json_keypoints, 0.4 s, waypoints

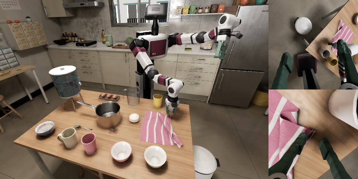R 537 -174 50, -3 6 -100, 34 94 4, 29. L 617 95 442, 23 -24 -94, 22 -93 29, 100. Camera 1087 -750 687, -77 39 -50, 47 88 -3
{"right": {"points": [541.1, -181.0, 170.1, 528.4, -197.5, 49.3, 545.4, -151.1, 51.3]}, "left": {"points": [589.3, 123.9, 554.9, 630.2, 39.6, 458.9, 603.5, 151.4, 424.4]}}

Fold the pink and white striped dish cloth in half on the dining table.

{"right": {"points": [538.5, -202.0, 145.8, 515.1, -199.7, 25.6, 541.5, -158.4, 31.4]}, "left": {"points": [589.4, 123.3, 554.9, 630.3, 39.0, 458.8, 603.6, 150.8, 424.4]}}
